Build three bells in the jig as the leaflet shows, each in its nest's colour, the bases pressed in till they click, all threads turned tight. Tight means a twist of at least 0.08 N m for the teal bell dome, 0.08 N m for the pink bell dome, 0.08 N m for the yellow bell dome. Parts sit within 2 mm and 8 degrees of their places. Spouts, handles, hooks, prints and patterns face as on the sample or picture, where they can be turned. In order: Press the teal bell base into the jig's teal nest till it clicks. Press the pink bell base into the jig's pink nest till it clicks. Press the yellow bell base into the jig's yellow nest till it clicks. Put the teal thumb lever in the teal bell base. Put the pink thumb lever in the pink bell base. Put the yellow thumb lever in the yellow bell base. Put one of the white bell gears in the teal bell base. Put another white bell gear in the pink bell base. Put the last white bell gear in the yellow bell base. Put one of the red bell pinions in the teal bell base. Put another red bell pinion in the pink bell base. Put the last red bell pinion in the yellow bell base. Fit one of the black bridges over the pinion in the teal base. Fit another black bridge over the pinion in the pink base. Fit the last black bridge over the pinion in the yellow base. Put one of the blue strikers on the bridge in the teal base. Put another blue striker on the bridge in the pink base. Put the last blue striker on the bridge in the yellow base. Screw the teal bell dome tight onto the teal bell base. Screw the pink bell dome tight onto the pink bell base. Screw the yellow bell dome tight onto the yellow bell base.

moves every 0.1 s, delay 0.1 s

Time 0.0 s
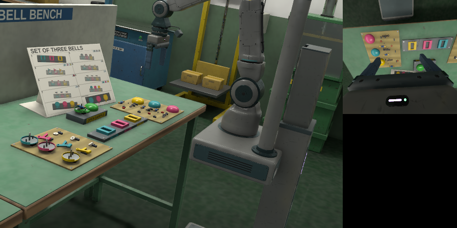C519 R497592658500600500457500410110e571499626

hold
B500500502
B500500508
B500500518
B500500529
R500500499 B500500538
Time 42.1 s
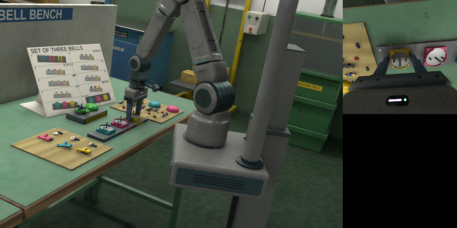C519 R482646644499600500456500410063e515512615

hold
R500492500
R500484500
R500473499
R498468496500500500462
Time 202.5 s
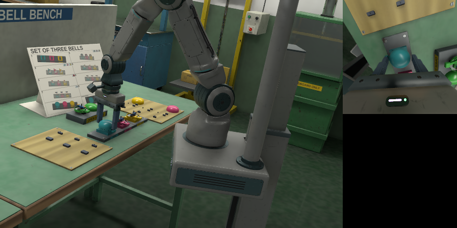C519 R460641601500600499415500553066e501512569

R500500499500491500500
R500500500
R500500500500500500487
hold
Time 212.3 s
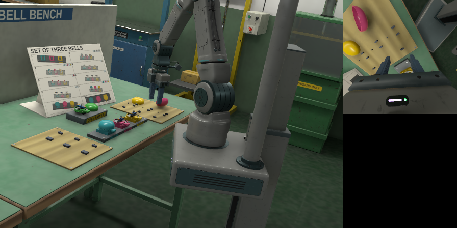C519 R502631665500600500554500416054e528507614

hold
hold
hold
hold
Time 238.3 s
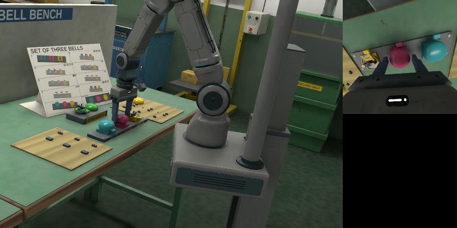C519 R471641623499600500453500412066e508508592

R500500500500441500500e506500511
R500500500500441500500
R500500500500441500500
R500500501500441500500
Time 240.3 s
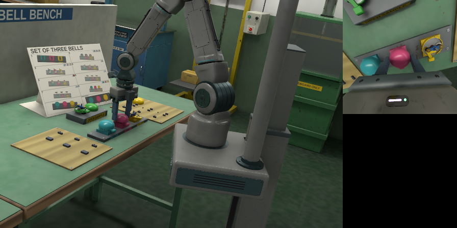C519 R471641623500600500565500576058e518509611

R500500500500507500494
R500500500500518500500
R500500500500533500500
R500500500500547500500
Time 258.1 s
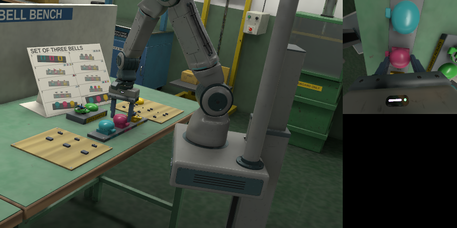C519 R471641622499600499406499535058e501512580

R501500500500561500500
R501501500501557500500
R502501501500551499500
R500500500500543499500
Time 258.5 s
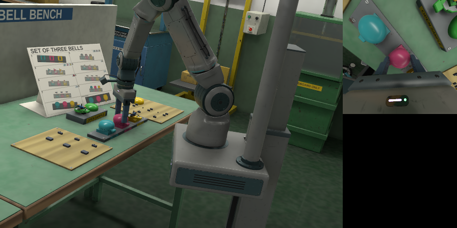C519 R471641622499600500460500592059e497515572

R500500500500537500500
R500500500500530500500
R500500500500525500500
R500501500500518500500
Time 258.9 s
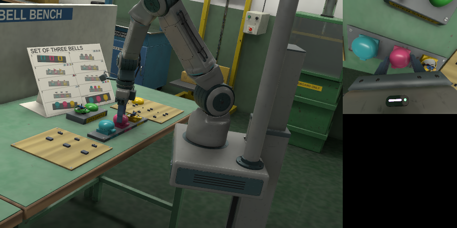C519 R471641622499600499510501599059e493518567

hold
hold
hold
R500500500500512500500
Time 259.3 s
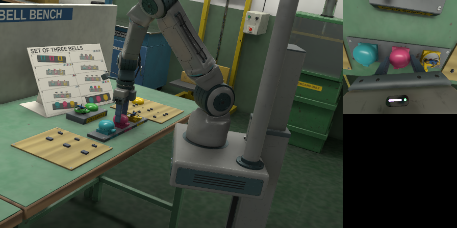C519 R471641622499600499526501597057e492519565

R500500500500524500500
R500500500500532500500
R500501500500532500500
R500501500500521500500
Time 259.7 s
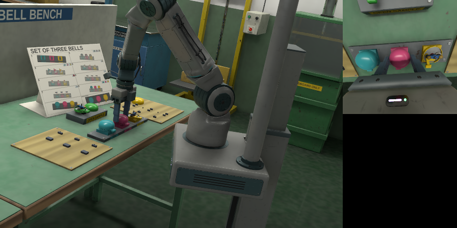C519 R471641622499600499549501587059e491521563

R500501500500509500500
hold
hold
R500500500500501500510
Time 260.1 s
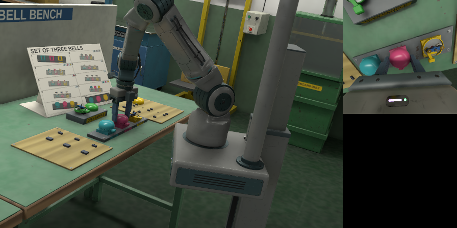C519 R471641622499600499564501577057e490523561

Re498503496
hold
hold
hold
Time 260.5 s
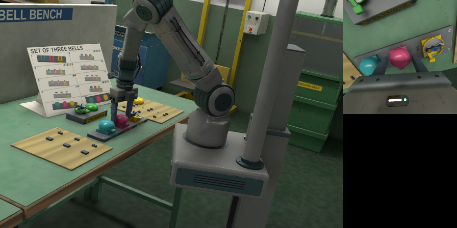C519 R471641622499600499564501577067e489524560

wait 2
R501493500
R501485501
R501478504500497500500
R501476511500491500503
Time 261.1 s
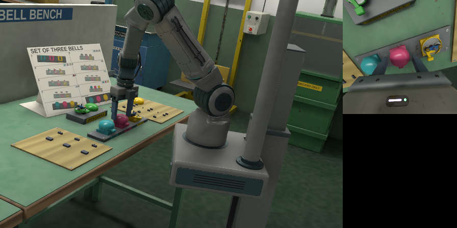C519 R471639622499600500564501577067e491522559

R501481526500478500500
R503488541500466500500
R504495552500457499500
R504498555500452500500
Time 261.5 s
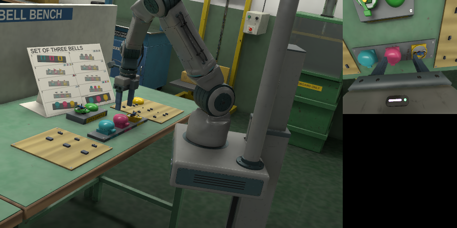C519 R472631632499600499541501591070e494518566

R504500555500449500500
R505500556500448500500
R505500556500448500500
R504500556500449500500
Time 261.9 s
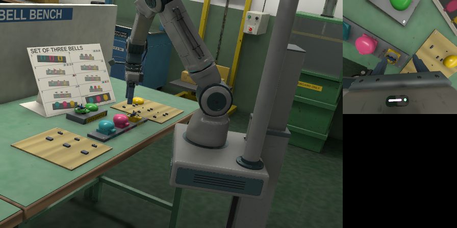C519 R475631654499600499473500596070e494517588

R504500556500449501500
R504500556500448501500
R505499556501448501500
R505500556501449500500
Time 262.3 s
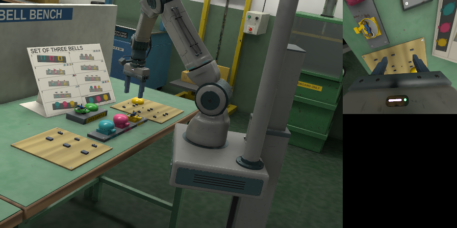C519 R478630677499600499416500555070e496520608

R505503555501449500500e505518544
R504509552500449500500e505521544
R503516542500450500500e506521540
R503522531500453500500
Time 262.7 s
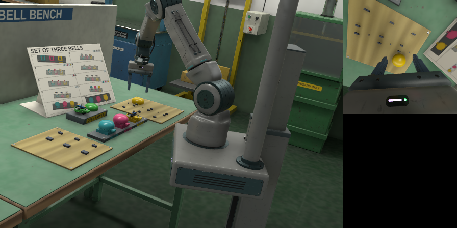C519 R481632699500600500401500486070e499527626

R501522517500464501500
R500517507501476501500
R500508501501488500500
hold
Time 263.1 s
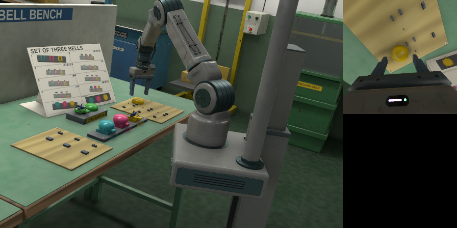C519 R483640708499600500421499439070e502533637

hold
hold
R500508499
R500515500
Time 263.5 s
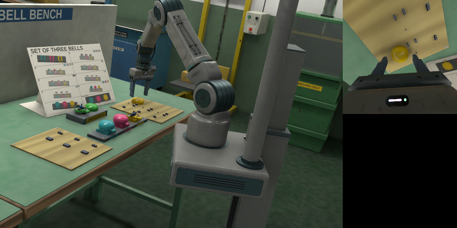C519 R483640707500600500423500436070e502533637

R500518500
R500514500
R500509499
R500505500
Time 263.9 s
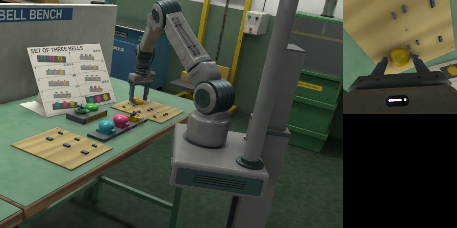C519 R483647707500600500423500436070e501536639

R500502501
hold
hold
R500499500500500500483
hold
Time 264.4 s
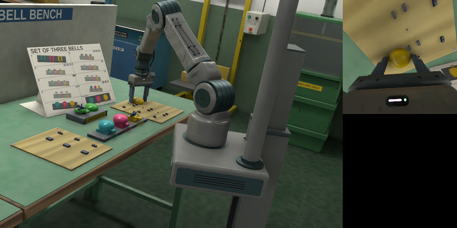C519 R483648708500600500423500436070e500537639

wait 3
R500500499500500500494
hold
R500500500
hold
hold
R500495500
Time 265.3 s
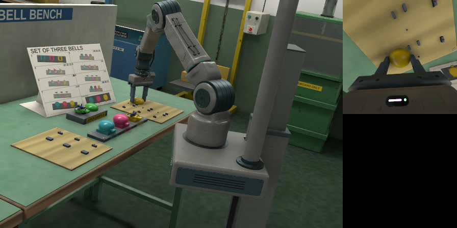C519 R483648708500600500423500436058e500537639

R500489500
R500479499500498500500
R500473497500495500500
R500471492500483500500
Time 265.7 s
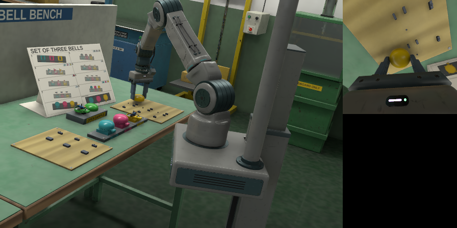C519 R483642707500600500424500434058e501535638

R501474486500470500500
R502479477500458500500
R502485469499450500500
R501491461499446500500
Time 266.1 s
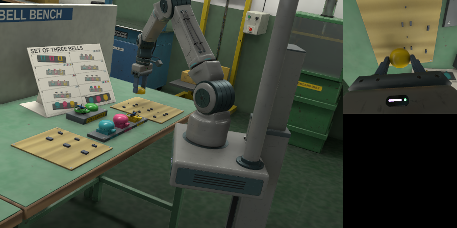C519 R483633700499600501461500408058e507526633

R502495457500445500500
R502498453500445500500
R502499453500445500500
R501500453500445500500
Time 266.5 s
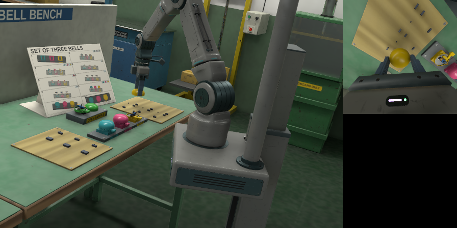C519 R483631683500600500536500407058e515517626

R502500454500445500500
R502500453500445500500
R502500454500445500500
R502500455500445500500
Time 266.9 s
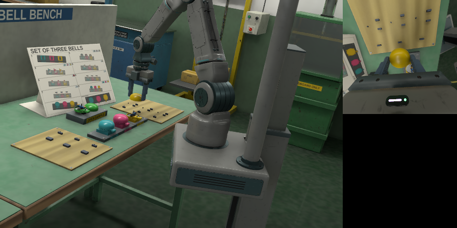C519 R482631664499600501591501458058e522510619

R502500456499445499500
R502503463499447499500e507494489
R501506471500450500500
R501508482500461500500
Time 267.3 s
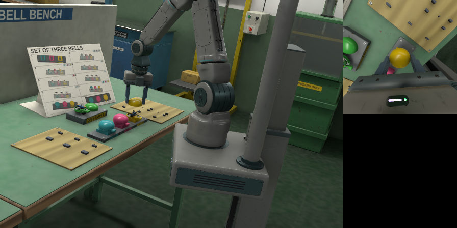C519 R482632648500600500595500532058e526507613

R501508490499474500500
R500506497499487500500
hold
R500500500
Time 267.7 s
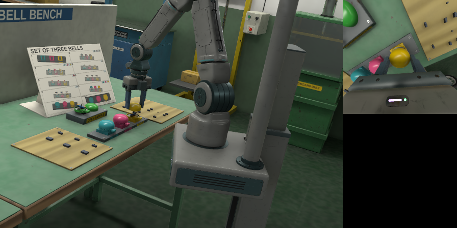C519 R482635644500600500579500561058e527507614

hold
hold
R500505500
R500510499
R500512499
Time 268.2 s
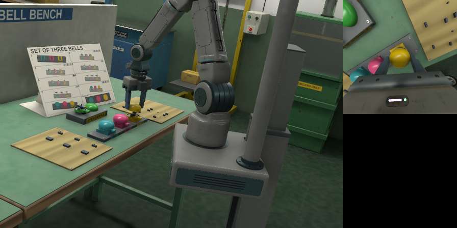C519 R482636644500600500579500561058e526507614

R500510500
R500507500
R500505500
R500504500
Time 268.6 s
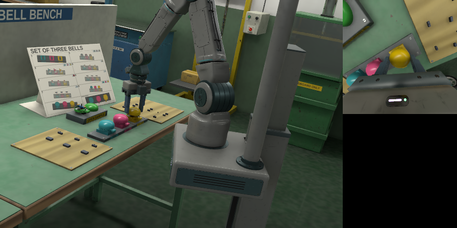C519 R482640644500600500579500561058e524509617

R500503500
hold
hold
R500501500500515500500
R500501500500531500500
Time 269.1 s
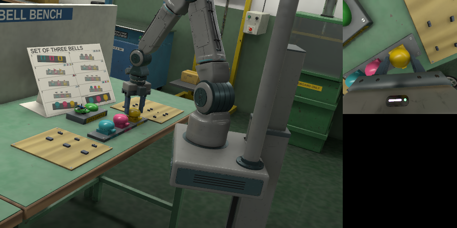C519 R482641644500600500579500561058e523510617

R500501500500546500500
R500501500500554500500
R500501500500559500500
R500501500500560500500
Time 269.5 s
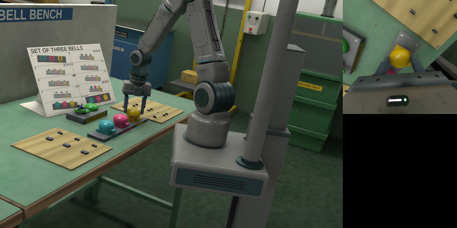C519 R482640644500600500600500510058e521509614

R500501500500560500500
R500501500500560500500
R500501500500561500500
R500501500500561500500
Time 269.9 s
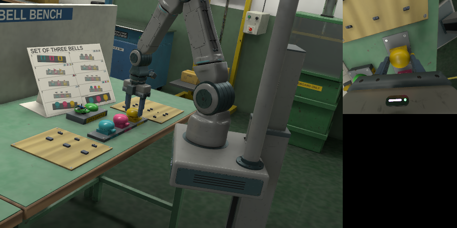C519 R482640644499600500575501433058e517509610

R500501500500560500500
R500501500500560500500
R501501500500561500500
R501501500500561500500
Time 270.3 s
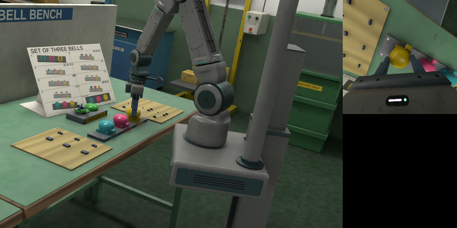C519 R482641644499600500501500400058e512509605

R501501500499560500500
R501501500499560500500e485504485
R501501500500560500500
R501501500500561500500
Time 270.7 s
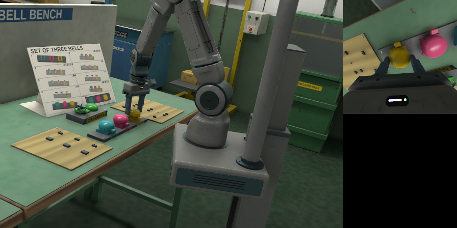C519 R482641644499600500426499432058e508510600

R501501499499561500500
R500501499499560500500
R500501499500560500500
R500501499500560500500
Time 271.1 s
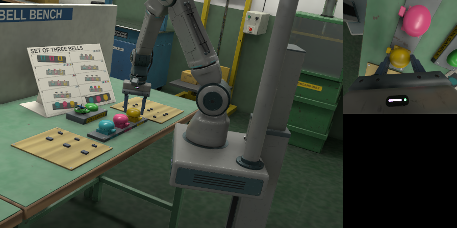C519 R482641644499600500400499509058e502512594

R500501499500561500500
R500501499500561500500
R500501499500560500500
R500501499500560500500
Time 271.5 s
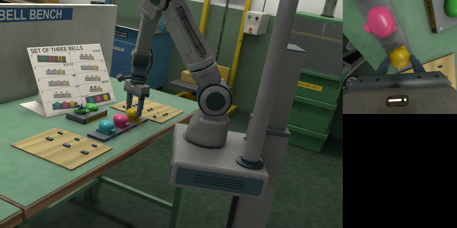C519 R482641644499600500440500580058e495516587

R500501499500560500500
R500501500500559500500
R500501500500552500500
R500501500500541500500
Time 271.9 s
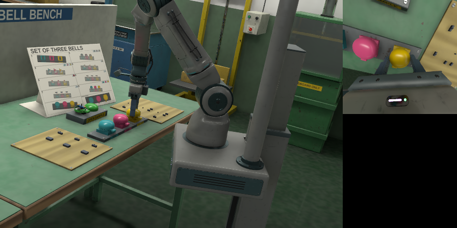C519 R482641644499600500518501598058e488521580

R500501500500524500500
R500501500500510500500
hold
hold
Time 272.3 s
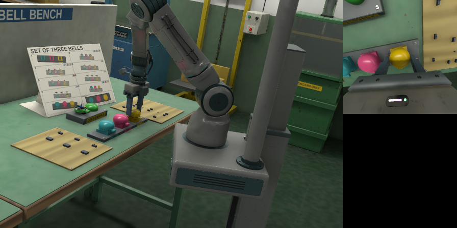C519 R482641644499600500554501584058e485524577

R500501500500500500510
R500501500500500500508
R500501500500497500500
R500500500500485500500e502498503
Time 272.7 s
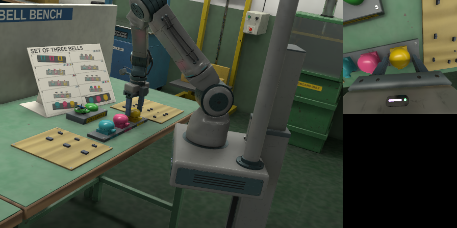C519 R482641644499600500555501584066e485525577

R500500500500470500500
R500499500500455500500
R500499500500446500500
R500499500500442500500
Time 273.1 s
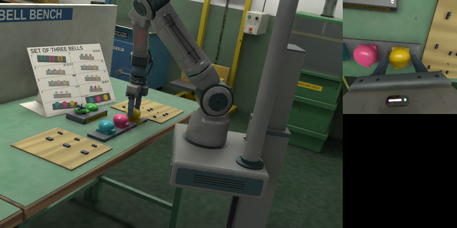C519 R482641643499600500520500598066e487522580

R500500500500441500500
R500500500500440500500
R500500500500440500500
R500500500500441500500
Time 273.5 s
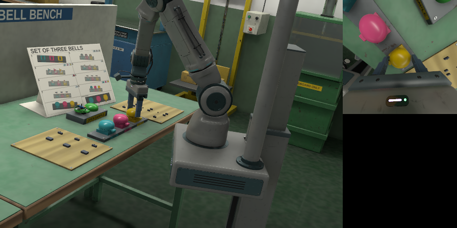C519 R482641644499600500442500582066e495516587

R500500500500441500500
R500500500500441500500
R500499500500441500500e512495514
R500499500500441500500
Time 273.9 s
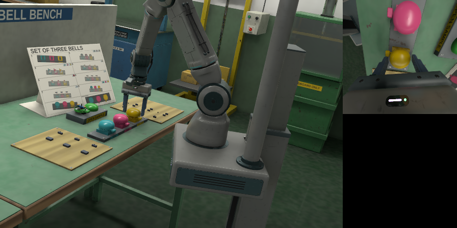C519 R482641644499600500401499512066e502512594

R500500500500440500500
R500500500500440500500
R500500501500441500500
R500500500500441499500
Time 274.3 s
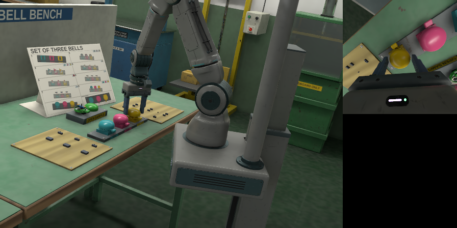C519 R482641644499600500424499435066e507510600

R500500500500441499500
R500499500500441500500
R500499500500441500500
R500500500500441500500
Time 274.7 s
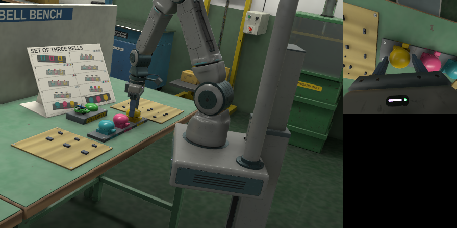C519 R482641644500600500497500400066e512509605

R500500500500440500500
R500500500500440500500
R500500500500441500500e508500510
R500500500500441500500
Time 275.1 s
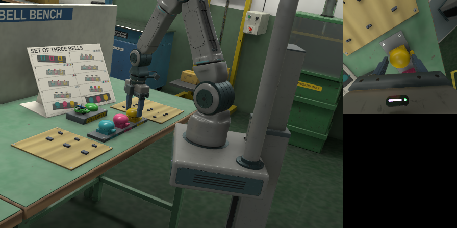C519 R482641644500600500572500431066e516509610

R500500500500441500500
R501500500500441500500
R500500500500442500500
R500500500500449500500
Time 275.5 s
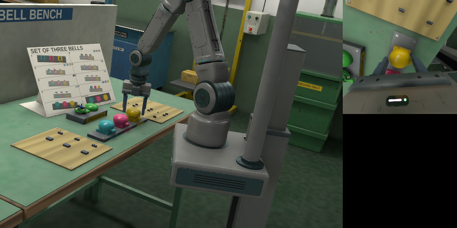C519 R482641644500600501600500507066e520509614

R500500500500459500500
R500500500500476500500
hold
R500500500500499500500
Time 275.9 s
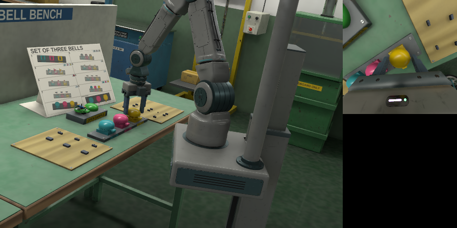C519 R482641644500600501580500560066e523510618

R500500500500500500488
hold
hold
hold
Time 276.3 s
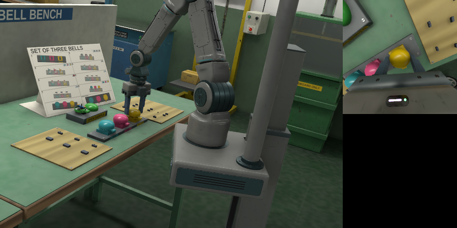C519 R482641644500600501579500561058e523510618

R500500500500503500500
R500500500500515500494
R500500500500530500500
R500500500500545500500
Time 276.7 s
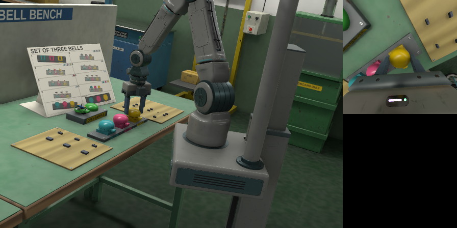C519 R482641644500600501586500550058e523509617

R500500500500554500500
R500500500500558500500
R500500500500559500500e488499486
R500500500500559500500
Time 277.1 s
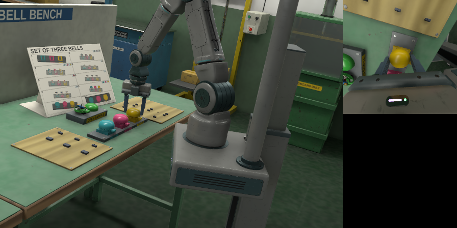C519 R482641644500600500598500478058e520509613

R500500500500559500500
R500500500500560500500
R500500500500560500500
R500500500500559500500
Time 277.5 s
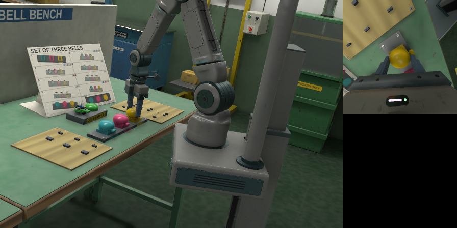C519 R482641644500600500549500413058e515509608

R500500500500559500500
R500500500500559500500
R500500500500560500500
R500500500500559500500
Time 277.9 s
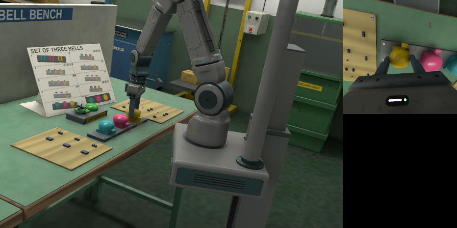C519 R482641644499600500469500405058e511510604

R500500500500559500500
R500500500500559500500
R500500500500560500500e486505483
R500500500500560500500
